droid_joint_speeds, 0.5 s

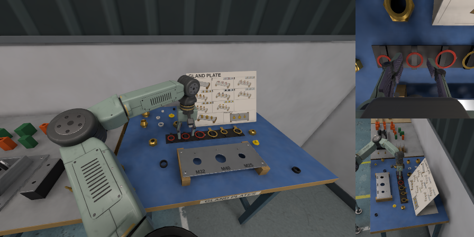R joints -43 109 79 105 69 94 114, 678 -109 915, 0 0 -100, 0 -100 0, 57. Torso joints 578. Base. Camera 243 -11 1324, 81 -11 -58, -13 -99 0

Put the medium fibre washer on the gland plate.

[0.00, -0.01, 0.01, 0.01, 0.01, -0.01, 0.00, 0.53, 0.000, 0.000, 0.000, 0.000]
